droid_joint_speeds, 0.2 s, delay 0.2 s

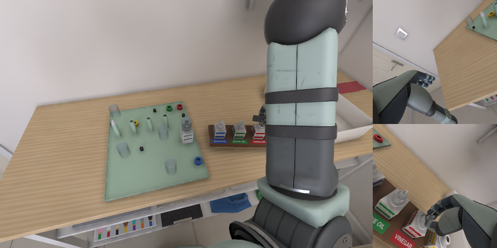R joints 144 14 -66 129 -37 19 -11, 333 -526 110, 4 -5 -100, 76 -65 6, 9, tips 12 28 104, 20 49 105, 5 49 105, -8 36 46. L joints 158 -8 -42 124 -39 -5 -15, 457 326 204, 0 0 -100, -100 0 0, 81, tips 13 10 103, 18 -89 104, 3 -89 105, -11 -90 102. Torso joints 667. Base. Head -33 48. Camera 119 -44 598, 56 -36 -75, -54 -84 0

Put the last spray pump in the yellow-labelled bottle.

[0.04, -0.58, 0.15, 0.15, -0.05, -0.19, 0.22, 0.69, -0.004, 0.011, 0.001, 0.005, -0.008, 0.005, 0.000, -0.009, 0.000, 0.000, 0.000, 0.000, 0.00, 0.00, 0.00, -0.02, 0.00, -0.01, 0.01, 0.00, 0.000, 0.000, 0.000, 0.000, 0.000, 0.000, 0.000, 0.000, 0.000, 0.000, 0.000, 0.000, -0.003, 0.000, 0.000, 0.00, 0.00, 0.00]
